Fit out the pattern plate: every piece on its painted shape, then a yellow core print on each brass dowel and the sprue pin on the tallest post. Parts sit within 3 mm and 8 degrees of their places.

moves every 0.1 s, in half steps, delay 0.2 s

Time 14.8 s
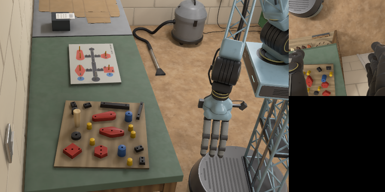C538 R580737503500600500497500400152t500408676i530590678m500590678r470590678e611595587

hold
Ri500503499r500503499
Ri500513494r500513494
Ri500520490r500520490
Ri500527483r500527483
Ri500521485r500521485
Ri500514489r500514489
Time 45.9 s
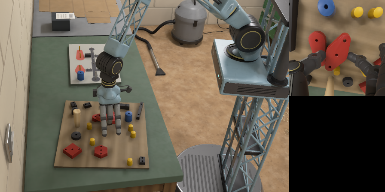C538 R481779570500600500521500402049t500462676i530604672m500535678r470608670e533620619

R455482606500536500500
R455484606500534500500e503498560
R455488606502534500500
R457488606502534500500
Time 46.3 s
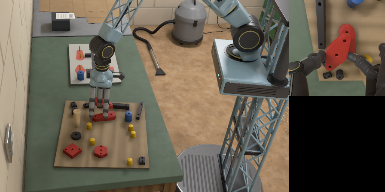C538 R472775593500600500495500400049t500462676i530604672m500535678r470604672e535617631

R457488604500534500500
R457490604500534500500
R455492608500534500500
R455492606502534500500
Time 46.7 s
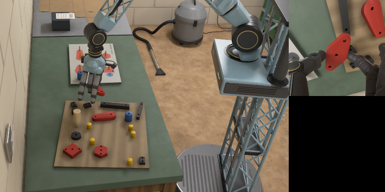C538 R463773615500600500471500404049t500462676i530604672m500535678r470603672e535618642

R455492604502536502500
R455494604502536502500
R455498606500534500500
R457500608500534500500
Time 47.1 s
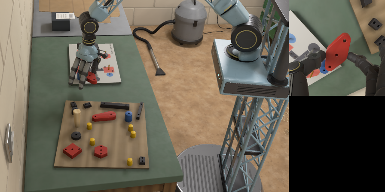C538 R454771637500600501447501415049t500462676i530604672m500535678r470603672e535620651

R457502606500534502500
R457502602502534502500
R460506590502530500500
R468512576500524500500
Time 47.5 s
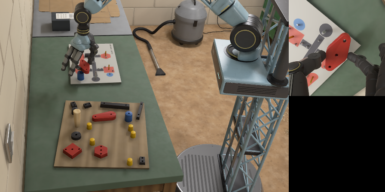C538 R445771659500600500428500431049t500462676i530604672m500535678r470603672e533626660

R479514553500516502500
R487514531500510502500
R494508510
R500504502
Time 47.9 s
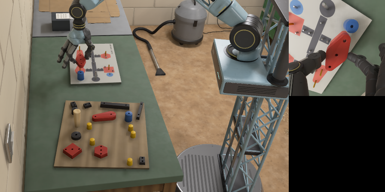C538 R438774674500600500418500443049t500462676i530604672m500535678r470603672e530634666

hold
hold
R498504496t500506499i500500499m500491498
R498510492t500510498m500486497r500499500
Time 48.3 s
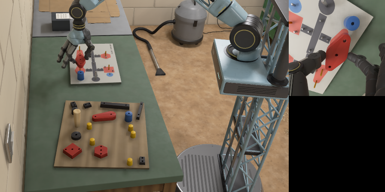C538 R438774674500600500417500444049t500462676i530604672m500535678r470603672e529635666

R500514494500502500500t500512497i500497501m500482495r500497502
R500512498i500494503r500495502
R500510500t500512497i500493504m500482495r500494503
R500508500i500494503
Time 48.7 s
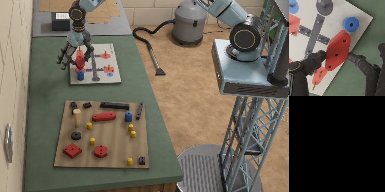C538 R438777673500600500417500445048t500463675i530602672m500534678r470602673e529636666

R500510500r500497501
R500510500
R500512500
R500516500
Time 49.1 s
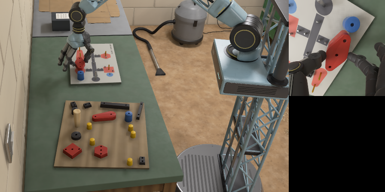C538 R438779674500600500417500445048t500463675i530596676m500534678r470596676e528637666

R500520500
R500520500
R500516500
R500512500
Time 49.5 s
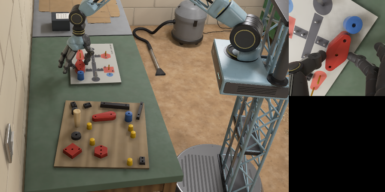C538 R438782673500600500417500445048t500463675i530596676m500534678r470595676e527639666

R500512500
R500512500
R500510500
R500508500
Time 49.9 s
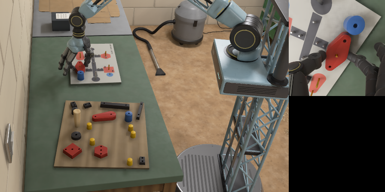C538 R438785673500600500417500445048t500463675i530596676m500534678r470595676e526641666

hold
hold
hold
Rt500509498m500486497
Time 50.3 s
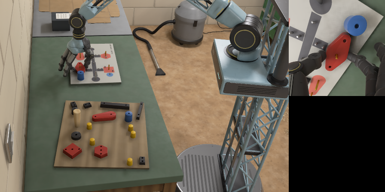C538 R438787673500600500417500445048t500463675i530596676m500534678r470595676e525642666

Rt500503499m500495499
Rt500499500m500501500
hold
Rt500499500
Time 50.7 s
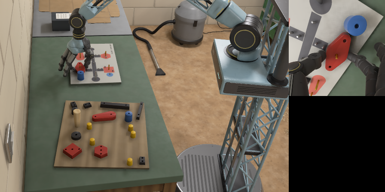C538 R438787673500600500417500445050t500462675i530596676m500535678r470595676e525642666

Rt500499500m500501500
Rt500497500m500503500
Rt500496500m500503500
Rt500497500i500502499r500502499
Rt500499500i500514492m500502500r500514493
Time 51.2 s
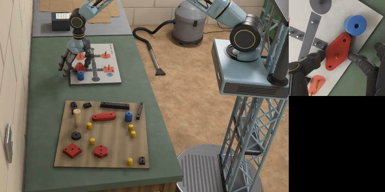C538 R438787674500600500417500445055t500460675i530596676m500538678r470595676e525642666

R502498500i500517491r500520489
R502486498i500516490r500516490
R502472490i500514490r500515489
R502456466i500512491r500511491
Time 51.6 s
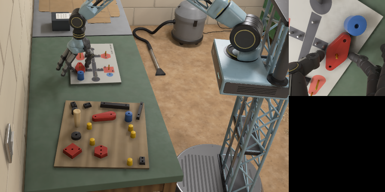C538 R438786673500600500417500445058t500458675i530610668m500540678r470611668e525642666

R507446438t500501500i500510492m500498500r500509493
R510442407i500505496m500499500
R513446389t500503500i500499501m500494499r500499501
R512454377t500501500i500501499m500499500r500501500e513458441
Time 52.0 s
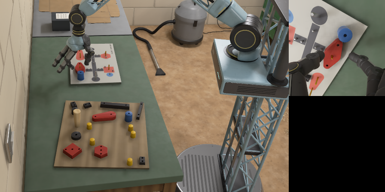C538 R439777665500600500417500445058t500458675i530624658m500539678r470624658e528635662

R514458375
R514464373t500503500i500499500m500496500r500499501
R514468371t500501500i500501499m500499500r500499500
R512472369t500501500i500501500m500498500
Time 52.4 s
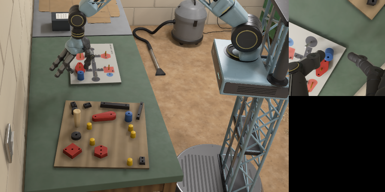C538 R442767639500600501417500445054t500459675i530624657m500537678r470625657e531626649

R514476371t500501500m500502500r500504497
R514480371r500503497
R514484369r500504496
R512486369i500501499
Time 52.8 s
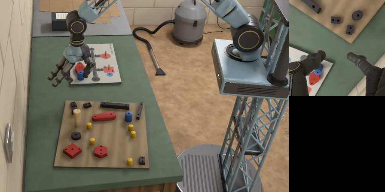C538 R444762612500600501417500445051t500461676i530625657m500536678r470622659e532621635

R514490369
R514496369498502500500
R514504369
R514512371
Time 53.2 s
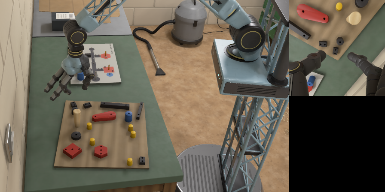C538 R447759585500600500417500445052t500461676i530623658m500537678r470625657e533620620

R514524373
R512544385500500500500
R509566403
R505578442
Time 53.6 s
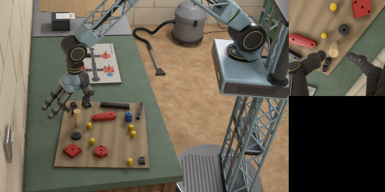C538 R450763558500600500416500446052t500461676i530623658m500537678r470625657e532625605

R503578476
R502560498
R500536500
R500516500
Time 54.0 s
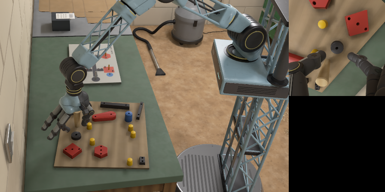C538 R451779547501600501416501446052t500461676i530623658m500537678r470625657e528636595

hold
hold
hold
hold
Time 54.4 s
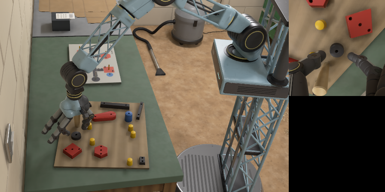C538 R451782547500600500416500446052t500461676i530623658m500537678r470625657e526639594

hold
R500508502
R500520502
R500528502
R500528500t500501500m500499500
R502522500t500500501
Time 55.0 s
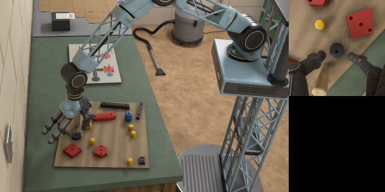C538 R451784547500600500416500446052t500461676i530623658m500537678r470625657e526640594

R502514500t500503500i500499500m500495500r500497503
Rt500501500i500501499m500499500r500500501
Ri500502498
Rt500504499i500503498m500496499r500498501
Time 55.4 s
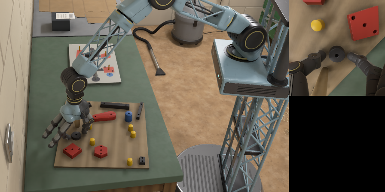C538 R451788547500600500416500446050t500462676i530622659m500535678r470624657e524643593

Rt500505499i500498501m500494499r500495505
Rt500501500i500503497m500500501r500502498
Rt500502501m500499501
Rt500503501m500497501
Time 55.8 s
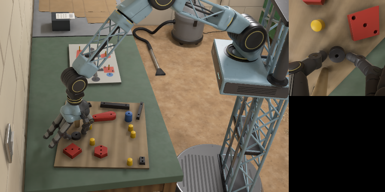C538 R451788547500600500416500446043t500465675i530621660m500531677r470620661e524643593

Rt500504500m500495500
Rt500505500m500495500
Rt500501499m500497499
Rt500504499i500496504m500493498r500495504
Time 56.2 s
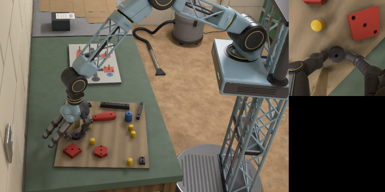C538 R451788547500600500416500446039t500467676i530624657m500530678r470625657e524643593

Ri500493506r500493506
Rt500505499i500493506m500493498r500493506
Ri500492506r500492506
Ri500492506r500492506
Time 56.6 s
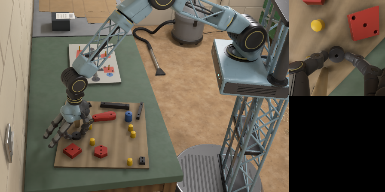C538 R451788547500600500416500446037t500468676i530621660m500529678r470621660e524643593

Ri500493505r500492506
Ri500494504r500492505
R500498500
R500486500i500496502
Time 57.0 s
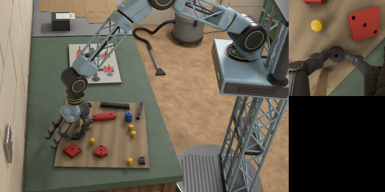C538 R451788547500600500416500446037t500468676i530612667m500529678r470612667e524643593

R500468500i500496502r500496502
R500436500i500496502
R500410504i500496502
R503392524500498500500
